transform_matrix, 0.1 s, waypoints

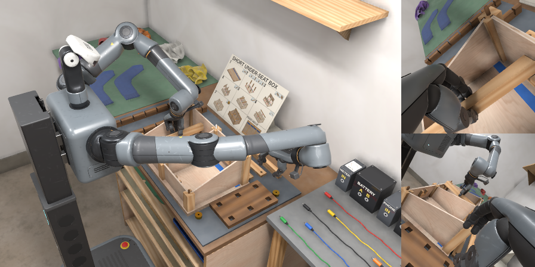R 545 -447 241, -5 31 -95, -17 93 31, 46, tips 17 16 123, 26 78 125, 6 78 125, -13 40 66. L 431 3 131, 0 -21 -98, 0 -98 21, 13, tips 17 -32 123, 25 -62 125, 6 -62 125, -14 -42 57. Base. Camera -204 -1165 1196, 42 66 -62, 84 -54 1
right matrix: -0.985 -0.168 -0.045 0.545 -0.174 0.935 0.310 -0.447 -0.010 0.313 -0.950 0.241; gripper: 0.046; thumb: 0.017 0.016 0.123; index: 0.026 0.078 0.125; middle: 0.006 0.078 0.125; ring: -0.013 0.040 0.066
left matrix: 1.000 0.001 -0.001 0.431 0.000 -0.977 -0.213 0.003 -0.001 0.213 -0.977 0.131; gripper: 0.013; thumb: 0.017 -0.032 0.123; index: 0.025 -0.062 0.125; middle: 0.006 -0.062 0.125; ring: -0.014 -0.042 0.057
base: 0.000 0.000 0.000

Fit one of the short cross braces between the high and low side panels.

right matrix: -0.983 -0.179 -0.051 0.545 -0.186 0.933 0.309 -0.447 -0.008 0.313 -0.950 0.241; gripper: 0.047; index: 0.027 0.078 0.125; ring: -0.013 0.040 0.067
left matrix: 1.000 0.001 -0.001 0.432 0.001 -0.977 -0.213 0.004 -0.001 0.213 -0.977 0.120; gripper: 0.001; thumb: 0.021 -0.063 0.110; index: 0.024 -0.044 0.118; middle: 0.006 -0.045 0.117; ring: -0.013 -0.042 0.057
